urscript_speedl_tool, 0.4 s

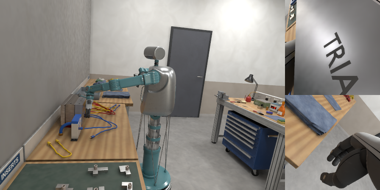R -26 395 2263, 0 100 0, -21 0 98, 28, tips 15 25 124, 21 69 125, 4 68 125. L -423 552 1506, -9 99 12, -34 -14 93, 10, tips 11 -34 123, 22 -59 125, 5 -59 126. Base. Camera 633, 2 22 98, 100 -8 0

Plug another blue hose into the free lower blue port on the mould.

speedl(in_tool([0.000, 0.000, 0.000, 0.00, 0.00, 0.00]), a=5) # right
rq_move(180) # right
set_thumb([0.000, 0.000, 0.000]) # right
set_index([0.000, 0.000, 0.000]) # right
set_middle([0.000, 0.000, 0.000]) # right
speedl(in_tool([0.001, 0.002, 0.000, 0.00, 0.00, 0.00]), a=5) # left
rq_move(255) # left
set_thumb([-0.011, 0.097, 0.049]) # left
set_index([0.004, -0.070, 0.031]) # left
set_middle([-0.003, -0.052, 0.018]) # left
set_base([0.000, 0.000, 0.000])
